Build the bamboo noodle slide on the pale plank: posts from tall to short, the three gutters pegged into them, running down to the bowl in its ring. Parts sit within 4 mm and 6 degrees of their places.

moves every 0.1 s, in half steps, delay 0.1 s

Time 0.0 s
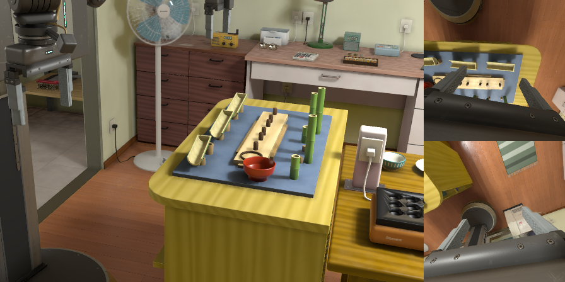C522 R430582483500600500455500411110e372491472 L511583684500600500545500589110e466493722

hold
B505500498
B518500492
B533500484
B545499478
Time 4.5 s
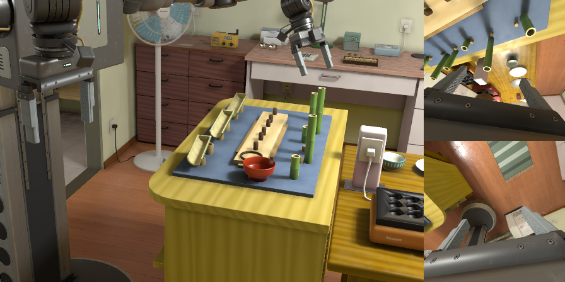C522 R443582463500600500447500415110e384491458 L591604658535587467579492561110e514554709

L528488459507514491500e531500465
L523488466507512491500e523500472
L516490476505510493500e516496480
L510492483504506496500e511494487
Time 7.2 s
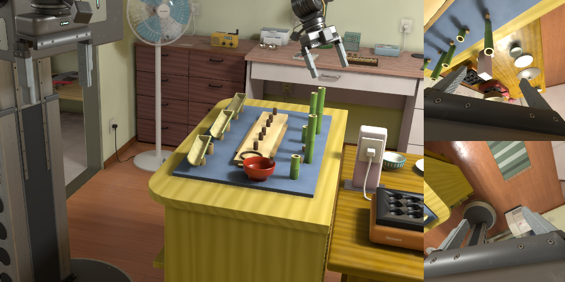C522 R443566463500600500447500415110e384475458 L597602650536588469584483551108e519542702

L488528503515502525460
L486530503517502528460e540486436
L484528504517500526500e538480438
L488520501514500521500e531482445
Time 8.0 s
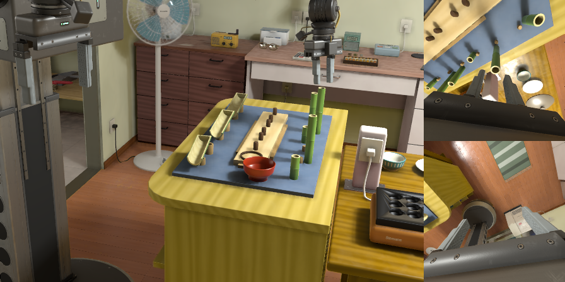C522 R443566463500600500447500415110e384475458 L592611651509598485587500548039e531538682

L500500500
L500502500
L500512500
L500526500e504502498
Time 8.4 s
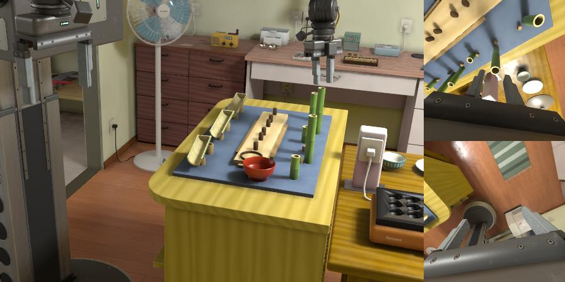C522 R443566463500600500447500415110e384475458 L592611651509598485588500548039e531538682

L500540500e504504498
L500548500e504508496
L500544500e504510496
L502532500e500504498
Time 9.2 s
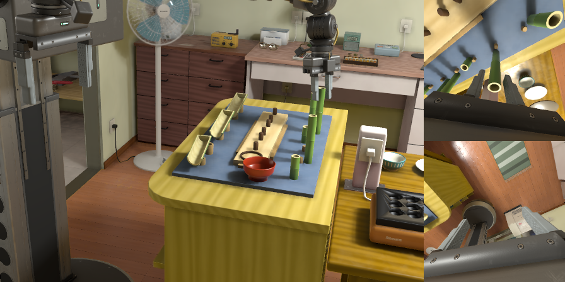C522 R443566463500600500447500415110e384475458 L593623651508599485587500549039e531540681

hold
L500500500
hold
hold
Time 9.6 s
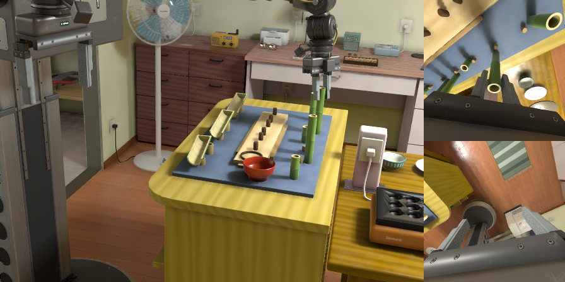C522 R443566463500600500447500415110e384475458 L592624651508599485587500549022e531541681

hold
L500496500
L500480500
L498460502
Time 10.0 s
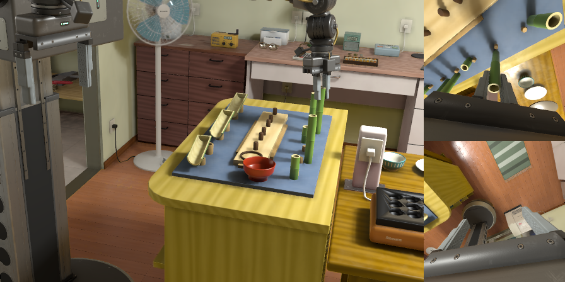C522 R443566463500600500447500415110e384475458 L593622651509598485587500549021e531540681

L483440516500496500500e491454533
L467430529500492500500e474440559
Re500500502 L445450550500488500500e460458580
L430478565500484502500e445484590
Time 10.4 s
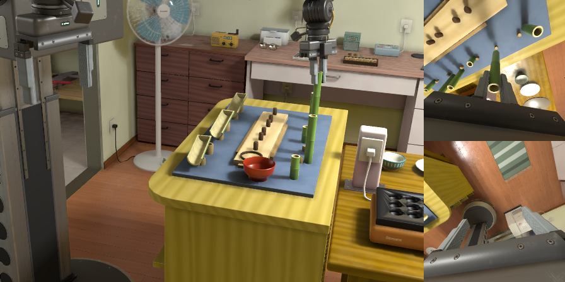C522 R443566463500600500447500415110e385475458 L586610657510599486584499554021e526530693

L427492572498482502500
L425498570498482502500
L425500570500482500500
L430500565500484500500
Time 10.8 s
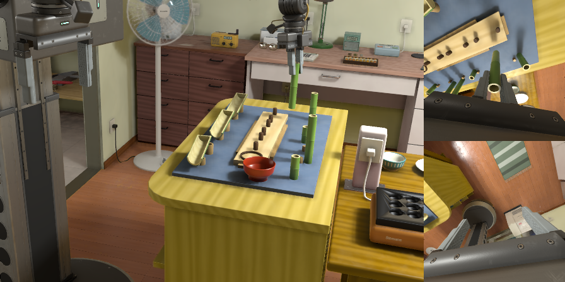C522 R444566464500600500447500415110e384475458 L570609673511598487576500565021e511530713

L448508547500488502500
L469514527500492502500
L487512511
hold
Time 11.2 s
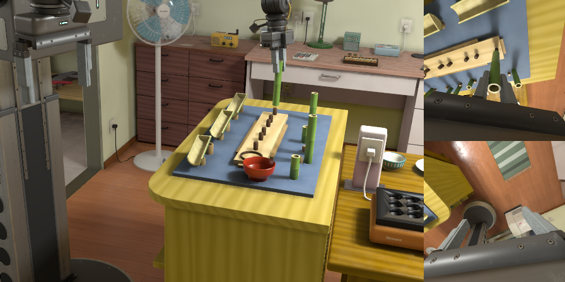C522 R443566464500600500447500415110e384475458 L562611680512599488572500570021e504531719

hold
hold
hold
hold
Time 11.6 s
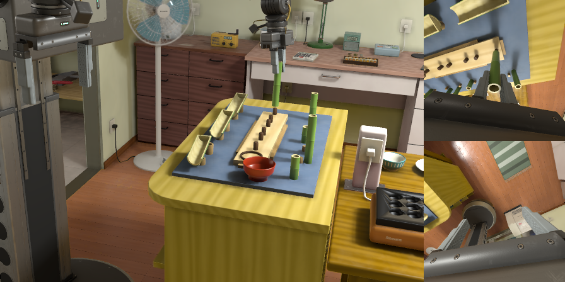C522 R443566463500600500447500415110e384475458 L562611680511599488572500570021e503531719

L502508500
L500516500
L500522500
L498524502
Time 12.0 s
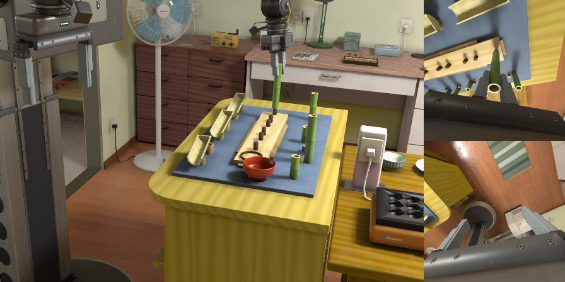C522 R443566463500600500447500415110e384475458 L562614680511599488572500569021e504532719

L498530502
L498536504
L499538506502500502500
L499536506502500504500
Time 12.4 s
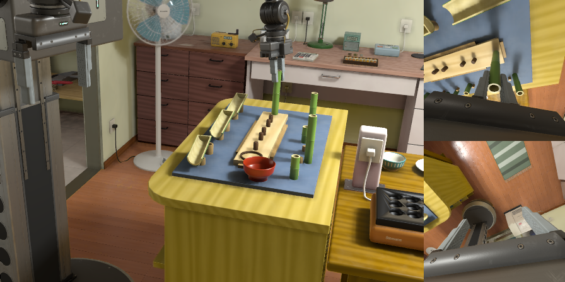C522 R443566463500600500447500415110e384475458 L562619680512599487572500569022e504532718

L499532508
hold
hold
hold
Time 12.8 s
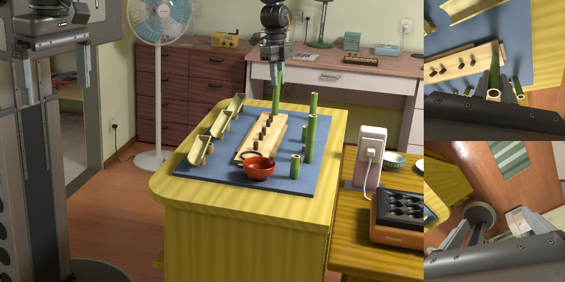C522 R443566463500600500447500415110e384475458 L562621680511599488572501569022e505533718

L500508502
L500502500502500500512
L500500500
hold
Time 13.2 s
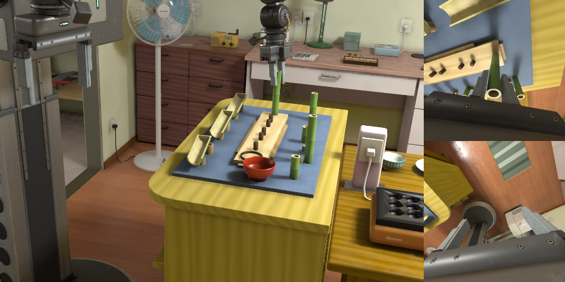C522 R443566463500600500447500415110e384475458 L562622680511599488572500569033e505533718

hold
L498494498
L500480498
L502462500
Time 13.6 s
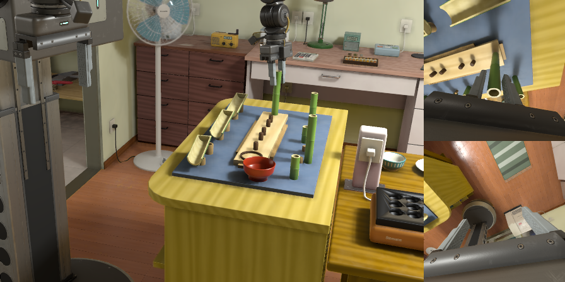C522 R443566463500600500447500415110e384475458 L561620680511599489572500569033e505533718

L500434500
L500416498
L499432492500502502500
L500462484500504502500
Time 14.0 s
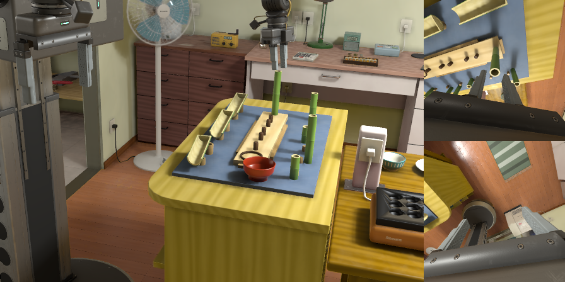C522 R443566463500600500447500415110e384475458 L562605680511599488572500569033e504530719

L504478480500504502500
L506478481500504502500
Re500500500 L504476480502506500500e513486489
Re500500500 L503482470502508500505e518476482
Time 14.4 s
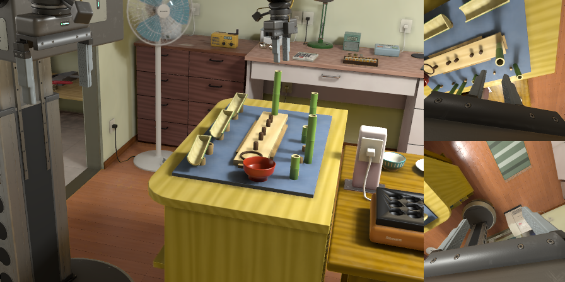C522 R443566463500600500447500415110e384475458 L563600676510599488574501567033e506530717

L508494439502516502500e537474464
L513510412504524504500e555474444
L516518402504526504500e560472432
L518520400504526504500
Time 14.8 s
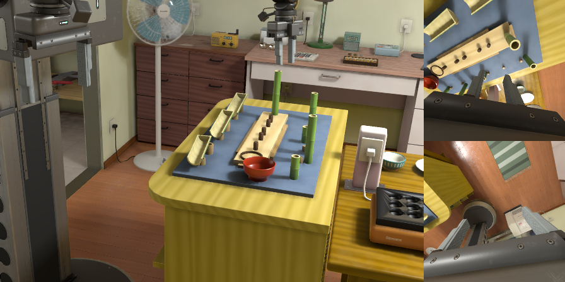C522 R443566463500600500447500415110e384475458 L564600661507599490583500556038e514524709

L516518402504526504500
L512520402504526502500
L512520402504526502500
L516520402504526502500
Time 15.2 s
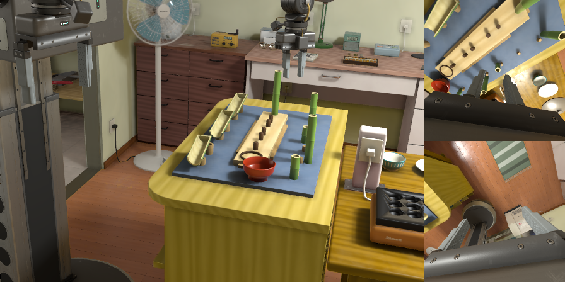C522 R443566463500600500447500415110e384475458 L568605640503600493592500539038e526521692

L516518400504526502500
L516518400504526500500e534496396
L516520402504526500500e528500395
L516518402504524500500e521502391
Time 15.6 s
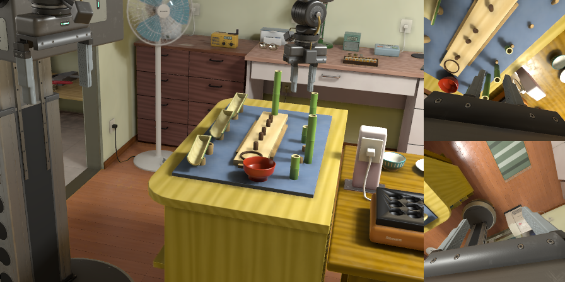C522 R443566463500600500447500415110e384475458 L571609618500600496598500520038e535520670

L515518406504524500500
L516516414504524500500
L511514433504518500500
L508508455502512500500
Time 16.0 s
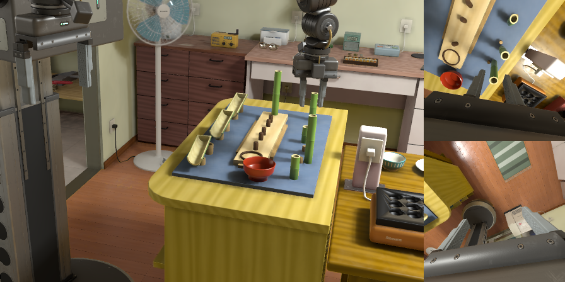C522 R443566463500600500447500415110e384475458 L575613597499600500600501501038e539522642

L502504480
hold
L500500502
hold
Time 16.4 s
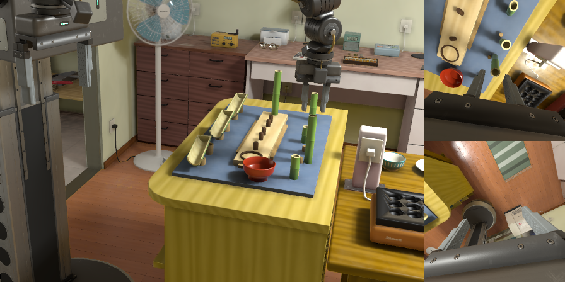C522 R443566463500600500447500415110e384475458 L575614594499600500600501498038e538523638

L500504500
L500514500
L500528502
L500542504
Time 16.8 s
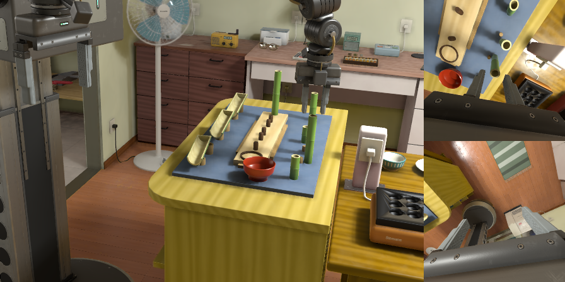C522 R443566463500600500447500415110e384475458 L575617594499600500600501498038e539525638

L500548504
L500542502
L500530500
L500514500
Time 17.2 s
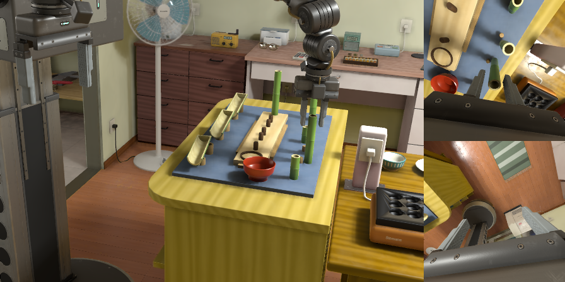C522 R443566463500600500447500415110e384475458 L575625595499600500600501498038e539530637

hold
hold
L500498500500500498462
hold
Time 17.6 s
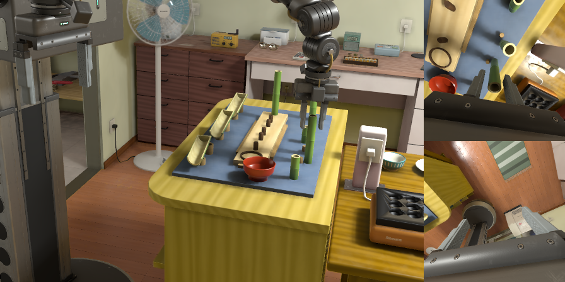C522 R443566463500600500447500415110e384475458 L575626595500600500600500498035e539531637

L500500500
hold
L500494500
L500474500
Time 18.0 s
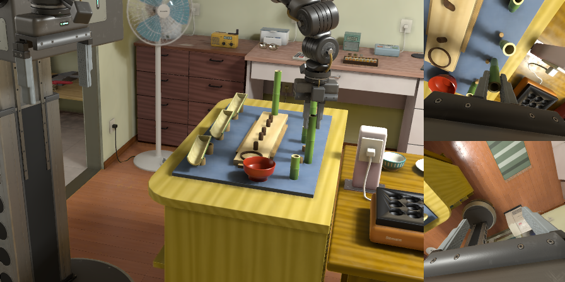C522 R443566463500600500447500415110e384475458 L575626595500600500600500498021e539531637

L495452507
L477434526500504502500
L457436549500506502500e497446575
L443460570500508500500
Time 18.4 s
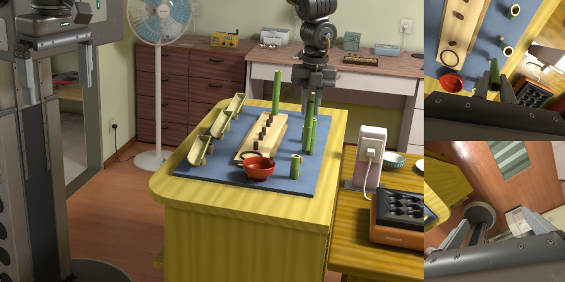C522 R443566463500600500447500415110e384475458 L571614600500600500600500496021e539522647

L436484587500512500500
L445496596500512502500
L458500603500512502500
L471500609502512502500
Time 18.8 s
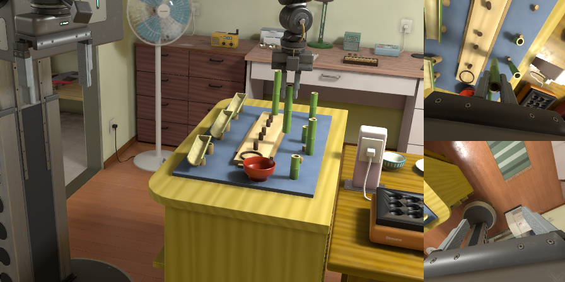C522 R443566463500600500447500415110e384475458 L560612618500600500599500489021e536520665

L483498610502512502500
L489500612500512502500
L493500611500512500500e455506591
L495500611500512500500e452504583
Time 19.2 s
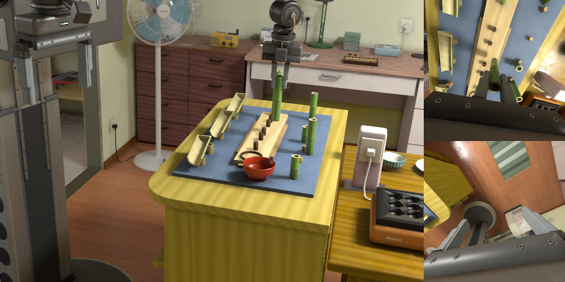C522 R443566463500600500447500415110e384475458 L557612642500600500598500480021e529521687

L496502601500510500500
L497510573502506500500
L498516544502504500500
L500510518
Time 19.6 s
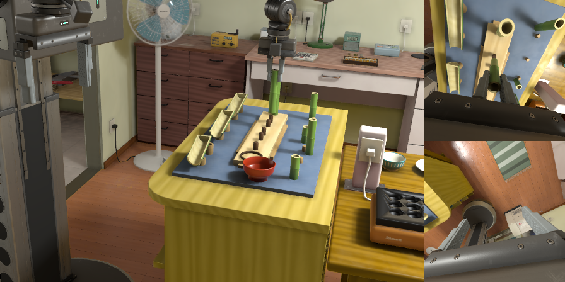C522 R443566464500600500447500415110e384475458 L556614661500600500596500473021e519524704

hold
hold
hold
L498508500
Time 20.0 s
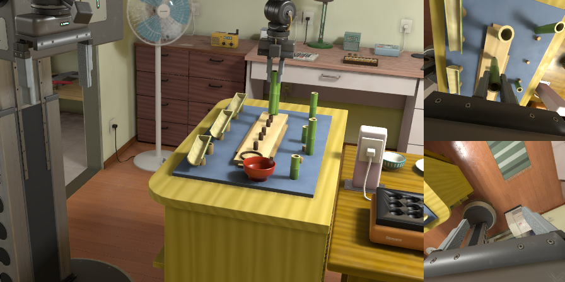C522 R443566463500600500447500415110e384475458 L556614662500600500596500473021e518524704

L498516500
L500518500
L500520500
L500526502
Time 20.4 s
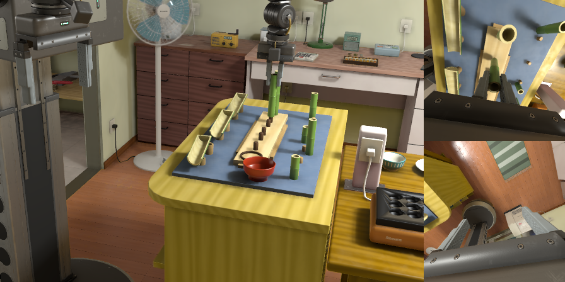C522 R443566463500600500447500415110e384475458 L556618662500600500596500473021e519525703

L498534504
L499536506500500502500
L501532506
L499524506
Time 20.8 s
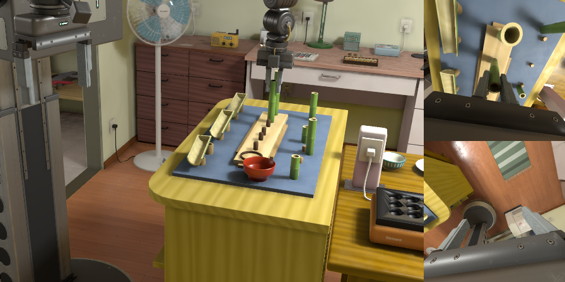C522 R443566463500600500447500415110e384475458 L556622662500600500596500473022e519527703

hold
hold
L498508502
L498502500500500502512
L500500500
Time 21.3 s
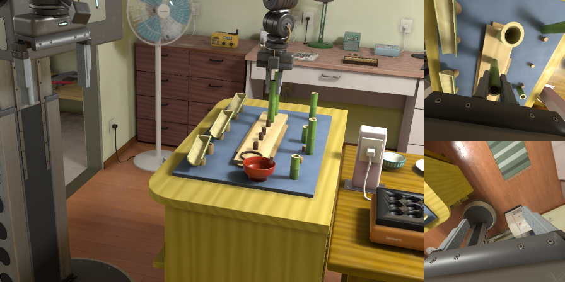C522 R443566463500600500447500415110e384475458 L556623662500600500596500473021e519527703

hold
hold
L498494498
L498480500
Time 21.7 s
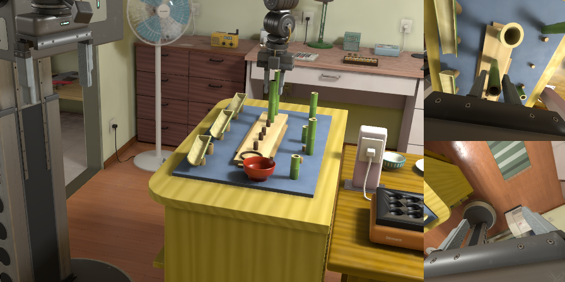C522 R443566463500600500447500415110e384475458 L556623662499600500596501473033e520527703

L500458500
L500430500
L501412494e494468503
L515426466
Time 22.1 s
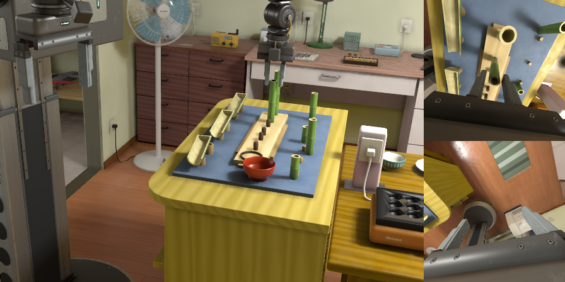C522 R443566463500600500447500415110e384475458 L556615662499600500596501473033e518525704

L528456435502500500505
L538496414
L541526407
L541538407
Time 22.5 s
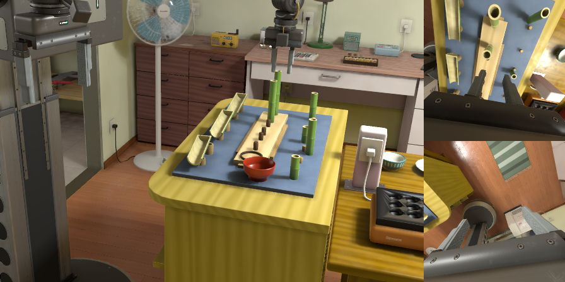C522 R443566463500600500447500415110e384475458 L562605648499600501596501473038e527519689

L539540410
L537538410e537512406
L539536410e531512404
L539538408e526520401
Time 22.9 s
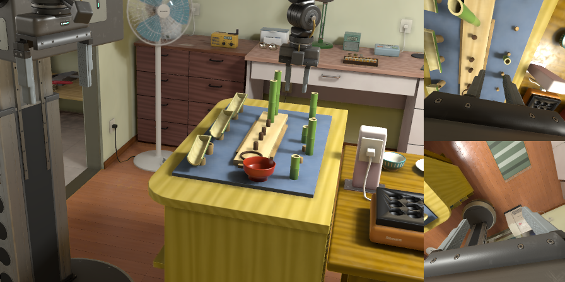C522 R443566463500600500447500415110e384475458 L569613631499600501596501473038e534521673

L538536414e521526403
L529528431e514522422
L520520454498500498500e505514447
L510510477e501506474
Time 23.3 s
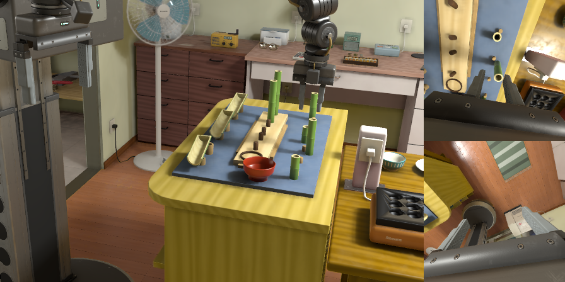C522 R443566463500600500447500415110e384475458 L578621611499600500596501473038e539527649

Le499504494
hold
L500500502
L500502500
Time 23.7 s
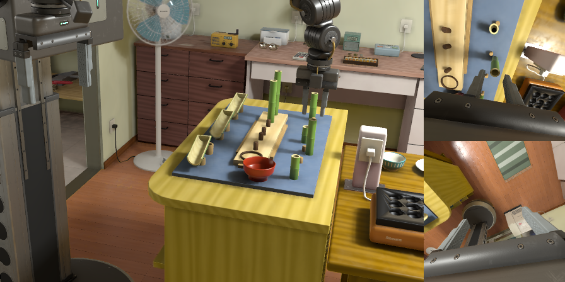C522 R443566463500600500447500415110e384475458 L578622609500600500596500473038e539527649

L500512500
L500526502
L500540502
L500548502
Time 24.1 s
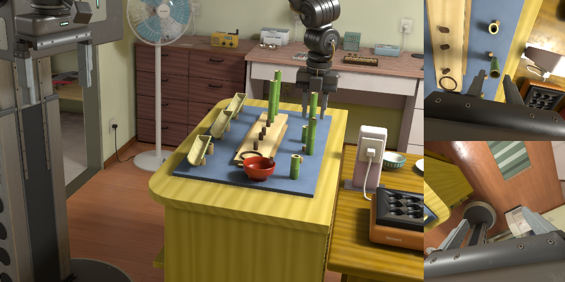C522 R443566463500600500447500415110e384475458 L579625609500600500596500473038e539529648

L500544500
L500534500
L500516500
hold
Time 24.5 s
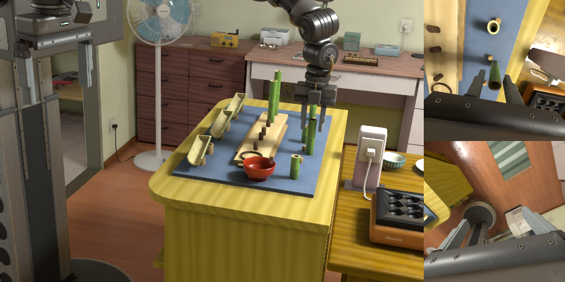C522 R443566463500600500447500415110e384475458 L579634609500600500596500473038e539535646

hold
L500500500500500500462
hold
hold
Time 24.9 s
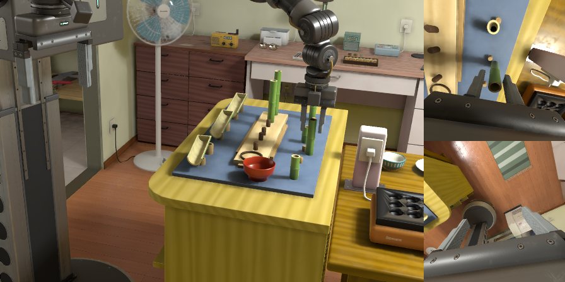C522 R443566463500600500447500415110e384475458 L579634609500600500596500473027e539535646

hold
L500496500
L500482500
L498462502
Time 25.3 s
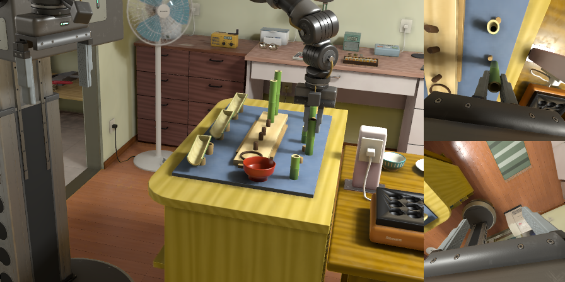C522 R443566463500600500447500415110e384475458 L579634609500600500596500473021e539535646

L491442515500506500500
L481432530500512500500
L465450554500518500500e491452575
L453474575500526500500e485470588
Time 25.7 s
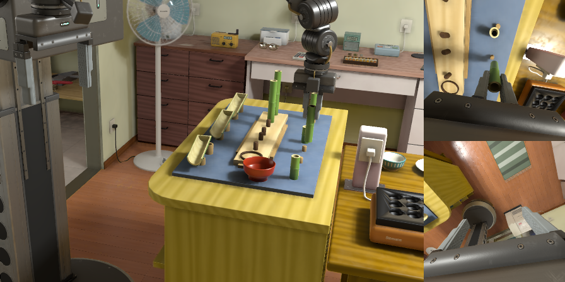C522 R443566463500600500447500415110e384475458 L577623612500600500595500468021e539528653

L448492586500530502500e479482595
L448498586500530502500e475492591
L448500586500530502500
L450500581500528500500
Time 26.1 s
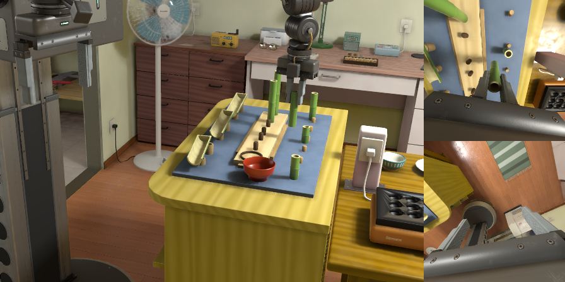C522 R443566463500600500447500415110e384475458 L565620632500600500585500447021e532523679

L450498581500528500500
L451500577500528500500
L465508556500520500500
L479516532502512502500
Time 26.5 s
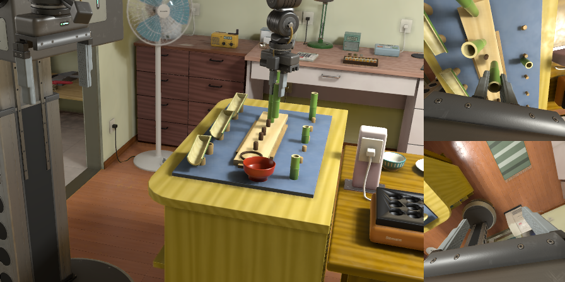C522 R443566463500600500447500415110e384475458 L556620647500600500573499432021e526524693

L493514513
hold
hold
hold
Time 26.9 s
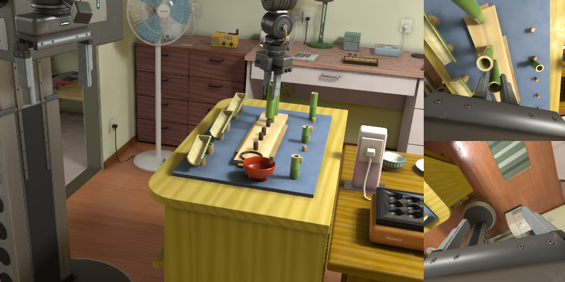C522 R443566463500600500447500415110e384475458 L553622652500600501570501428021e524525696

L498498500
hold
L500504500
L500510498498500498500
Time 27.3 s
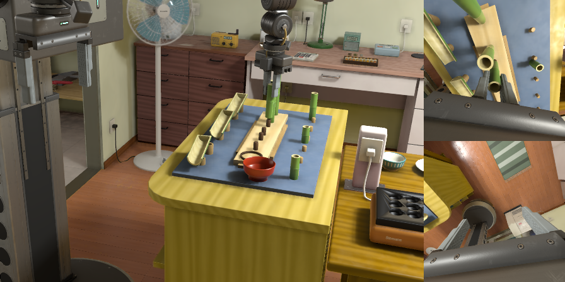C522 R443566464500600500447500415110e384475458 L553622652500600501570501428021e524525696

L498516500
L498520502
L500524502e502518500
L500530502e502526496
